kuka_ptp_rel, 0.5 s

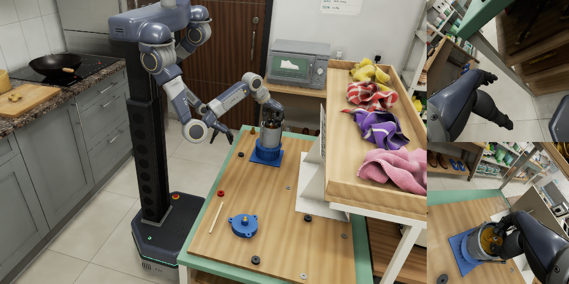R joints 11 34 -48 96 20 -81 10, 494 12 996, 1 -1 -100, 83 56 0, 22, tips 15 29 124, 24 67 125, 7 66 125, -10 40 63, -21 40 57. L joints 2 -39 12 80 36 -5 -27, 191 289 669, 0 0 -100, -96 -29 0, 96, tips 15 12 123, 21 -106 124, 4 -106 125, -13 -107 122, -28 -104 102. Torso joints 686. Base. Camera 614 -1227 1655, -25 81 -53, 95 31 2

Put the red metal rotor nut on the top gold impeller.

R: PTP_REL {A1 -0.41, A2 1.15, A3 0.60, A4 0.58, A5 0.67, A6 -1.50, A7 0.37}
R: GRIP(26.9)
R: SET_ring({ring_x 0.0, ring_y 1.1, ring_z -0.3})
